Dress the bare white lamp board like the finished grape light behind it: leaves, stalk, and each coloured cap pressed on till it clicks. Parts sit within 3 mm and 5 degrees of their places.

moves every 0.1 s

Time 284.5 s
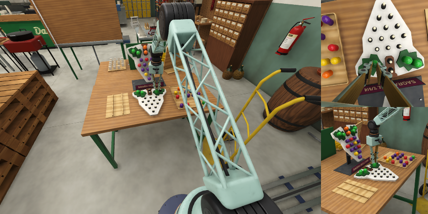C544 R488667493500600500400500508016e512521395

hold
hold
hold
R500501500
R500506500
R500511500
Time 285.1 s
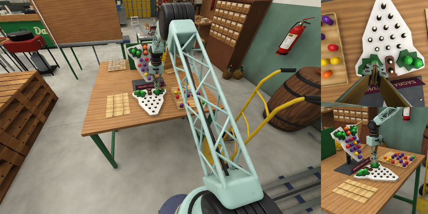C544 R488668493500600500400500508000e512521395

R500514500
R500516499
R500517499
hold
hold
R500504499
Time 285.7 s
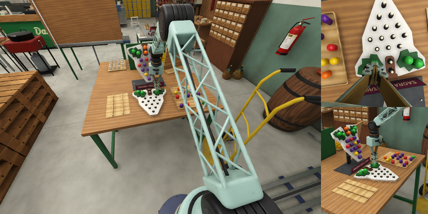C544 R488669494500600501400500508000e512522396

R501492499499500500534
R507489497
R516490495
R531497491500499500500
R543499487
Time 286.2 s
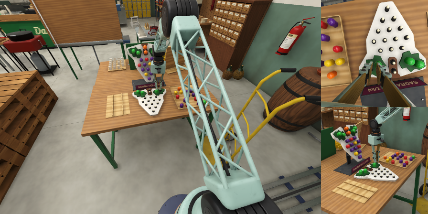C544 R495666491500600500400500507022e516517394

R552499483
R555499482
R556499481
R557499482499499499500
R557500482
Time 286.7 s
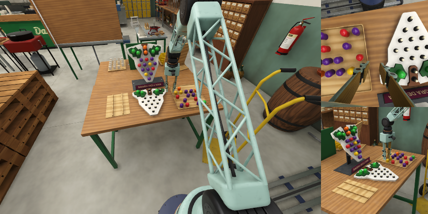C544 R523665482499600501400499506040e533506390

R557500482
R556500482
R556500482
R557500482
R557499482499499499500
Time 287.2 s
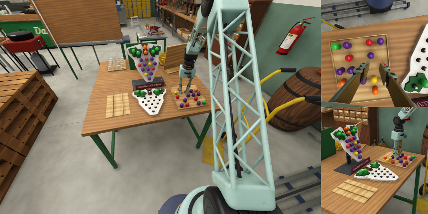C544 R553665473499600501400499506040e551500386

R556500482
R556500482
R556500482
R556502482
R552504483
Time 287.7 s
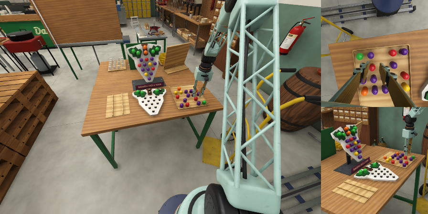C544 R582665463499600501400499505040e569497382

R545506486
R532507489499499498500
R521509493
R510509497
R504509499
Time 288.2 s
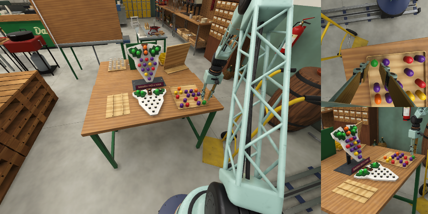C544 R598669458499600500400499504040e578498381

R500506500500500499500
R499504500
hold
hold
hold
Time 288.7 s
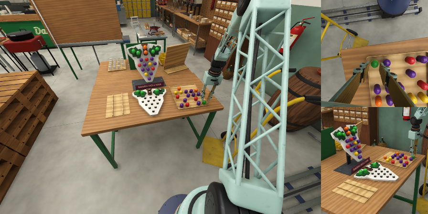C544 R598671458500600500400500504040e578499382

R499506500
R499512500
R499516500
R500514499
R500509499
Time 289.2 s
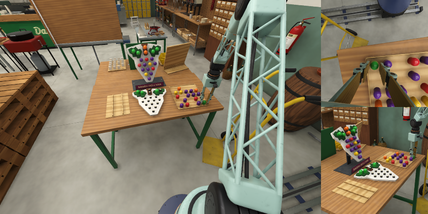C544 R597677458500600500400500504040e579502384

R500504500
hold
R500500501500500500460
R500500500
hold
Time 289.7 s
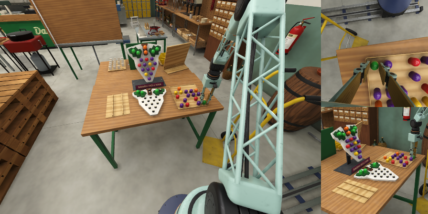C544 R597678458500600500400500504033e579503384

hold
hold
hold
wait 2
R500489500
R499478501
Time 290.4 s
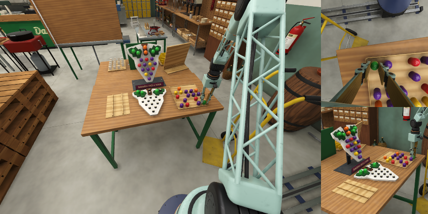C544 R597678458500600500400500504032e578502384

R493470503500501500500
R485471506500502500500
R472473511499503500500
R461475516499503500500
R453484520499504500500
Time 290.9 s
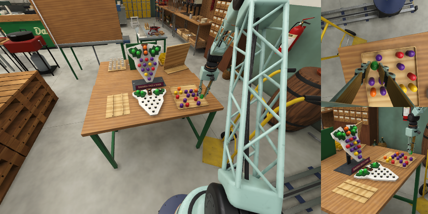C544 R587662463500600500400500508032e570495380

R449490521500504500500
R448496522500504501500
R448499522501503501500
R448501521501503501500
R448501521501504501500
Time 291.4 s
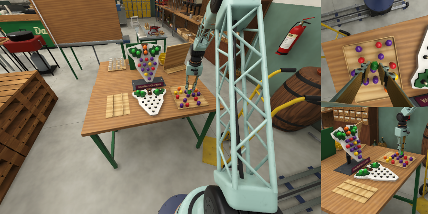C544 R560659474501600499401501514032e554498384

R449500522501504501500
R449500522501503502500
R448500522501503502500
R448501522501504501500
R448501521501504501500
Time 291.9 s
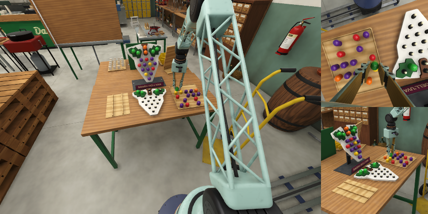C544 R533659485501600499402501521032e538506390

R448501521501504501500
R448501522501503501500
R449502522501503501500
R454503520501504501500
R459503517502504501500
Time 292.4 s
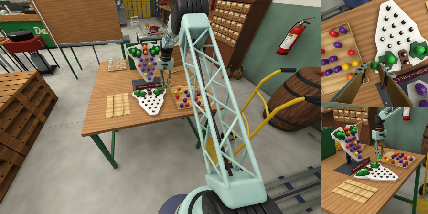C544 R507659496501600499404502528032e523517395

R470504513502503501500
R480506508
R491507504501501502500
R498508501
R501507500
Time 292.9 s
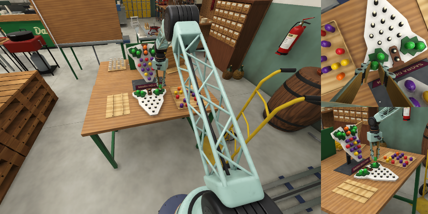C544 R497662499500600500405500531032e517523397

R501504500
R500502500
hold
hold
hold
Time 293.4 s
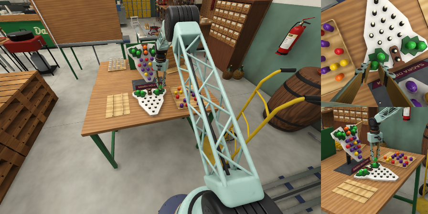C544 R497664499500600500405500531032e518523398

R500507500
R500515499
R500520499
R500516500
R500510500
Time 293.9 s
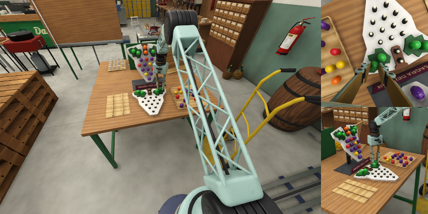C544 R497670499500600500405500531032e517526399

R500506500500500500510
R500502500500500500507
hold
hold
hold
hold
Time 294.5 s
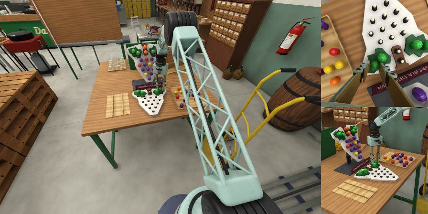C544 R497672499500600500405500531039e517527400

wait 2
R500493500
R500486500
R500486500
R500493500
hold
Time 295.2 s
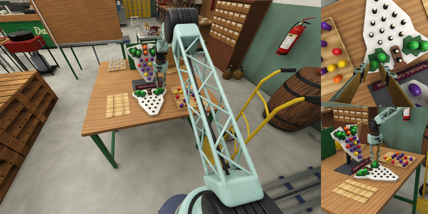C544 R497667499500600500405500531039e518525398

R500499500500500500461
hold
hold
hold
hold
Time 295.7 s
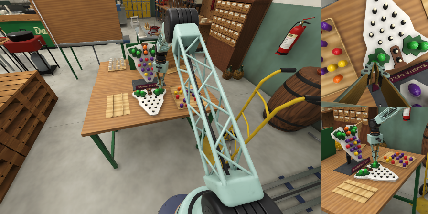C544 R497667499500600500405500531005e518525398

hold
R500501500
R500506500
R500512500
R500514500
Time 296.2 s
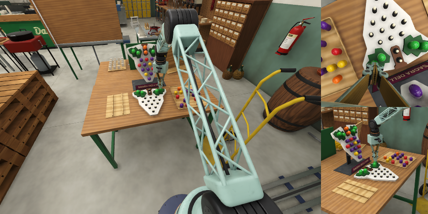C544 R497668500500600500405500531000e517526399

R500516500
R500517500
hold
hold
R500504500
R501492500500499500534
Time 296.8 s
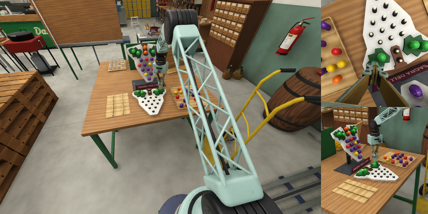C544 R497668500500600500405500531000e517525399

R507489502500496500500
R516490504500493500500
R530498507500489500500
R541500509500487500500
R549498512500486500500
